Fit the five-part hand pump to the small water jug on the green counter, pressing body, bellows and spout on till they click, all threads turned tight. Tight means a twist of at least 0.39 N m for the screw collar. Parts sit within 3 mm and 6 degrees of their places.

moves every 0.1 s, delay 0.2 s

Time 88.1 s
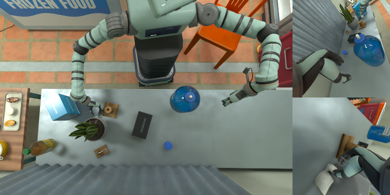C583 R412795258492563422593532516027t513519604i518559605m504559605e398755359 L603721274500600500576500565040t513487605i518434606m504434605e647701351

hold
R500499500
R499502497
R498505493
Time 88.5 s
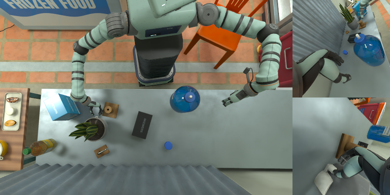C583 R413795258492563422593532516027t513519604i518559605m504559605e398755358 L603721274500600500576500565040t513487605i518434606m504434605e647701351

R498506491
R499506492
R500505493500500501500
R501504495
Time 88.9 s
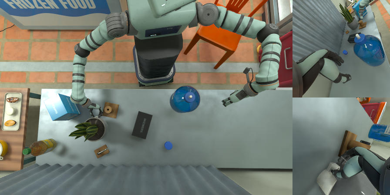C583 R412798254492563422593532516027t513519604i518559605m504559605e400756355 L603721274500600500576500565040t513487605i518434606m504434605e647701351

R501501497
hold
hold
hold
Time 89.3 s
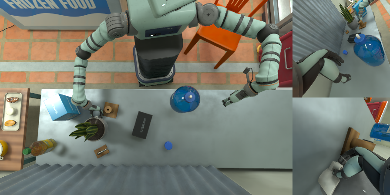C583 R412800252492563423593532516027t513519604i518559605m504559605e401757352 L603721274500600500576500565040t513487605i518434606m504434605e647701351

hold
Rt500503500i500498500m500498500
Rt500505500i500496500m500495500
Ri500495500
Rt500505500i500495500m500495500
Rt500499500i500499500m500495500
Ri500501500m500495500
Rm500495500
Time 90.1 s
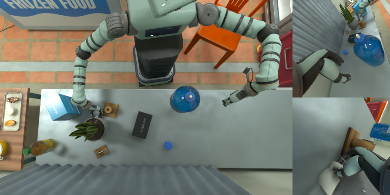C583 R412800252492563423593532516020t513523605i518556605m504555605e401757352 L603721274500600500576500565040t513487605i518434606m504434605e647701351

Rt500502500i500499500m500500499
Rt500508498i499495499m500500499
Rt501514497i499492498m500498499
Rt501515496i499491498m500496499
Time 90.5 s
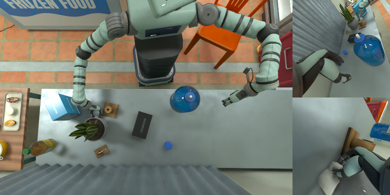C583 R412800252492563423593532516019t513521605i518556605m504550605e401757352 L603721274500600500576500565040t513487605i518434606m504434605e647701351

Rt500513496i500491497m500495498
R500498502i500491497m500494497
R500498505500503500500i500491497
R500498508500506500500
